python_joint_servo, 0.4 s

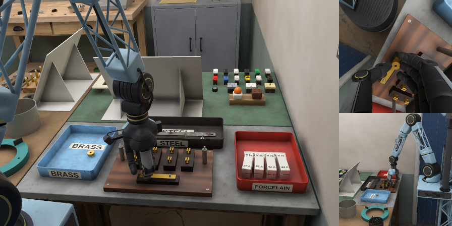R joints 32 23 9 136 -9 22 -47, 462 -182 47, 0 0 -100, 86 52 0, 19, tips 0 -22 175, 30 14 176, 0 21 178, -30 15 176. Torso joints 469. Camera -278 -450 686, 84 20 -50, 20 -98 -6
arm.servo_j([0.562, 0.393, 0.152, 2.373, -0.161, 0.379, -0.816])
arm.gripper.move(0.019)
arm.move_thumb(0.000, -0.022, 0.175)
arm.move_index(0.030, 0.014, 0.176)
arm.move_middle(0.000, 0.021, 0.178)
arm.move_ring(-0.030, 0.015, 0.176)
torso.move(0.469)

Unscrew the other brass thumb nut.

arm.servo_j([0.773, 0.418, 0.391, 2.372, -0.408, 0.409, -1.503])
arm.gripper.move(0.004)
arm.move_thumb(0.000, -0.014, 0.172)
arm.move_index(0.030, 0.015, 0.176)
arm.move_middle(0.000, 0.012, 0.175)
